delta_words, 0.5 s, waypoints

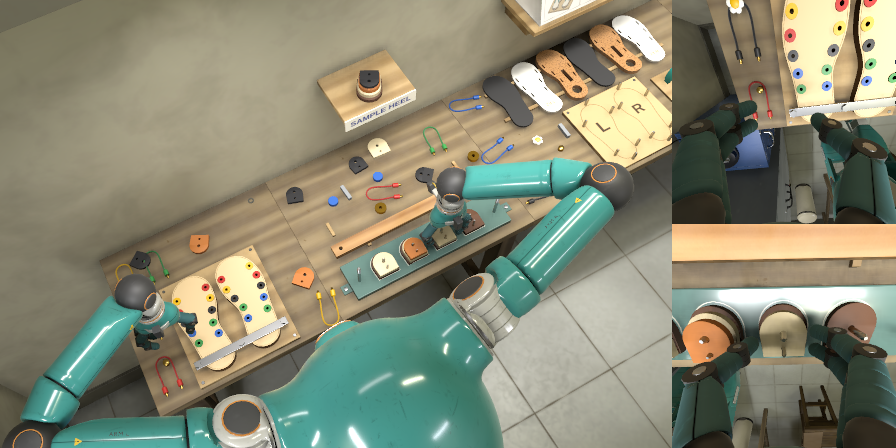R 179 1431 722, 0 100 2, 87 -1 50, 56, tips 0 -37 146, 12 36 147, -12 36 147. L -424 1332 448, 0 100 0, 95 0 30, 59, tips 0 39 146, 12 -37 147, -12 -38 147. Base. Camera 1475, -5 88 47, 100 6 0

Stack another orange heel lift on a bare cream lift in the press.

R left 81 up 52 near 17 ccw 11 open 1t500500500i500500500m500501500 L right 0 close 1t500500500i500500500m500500500
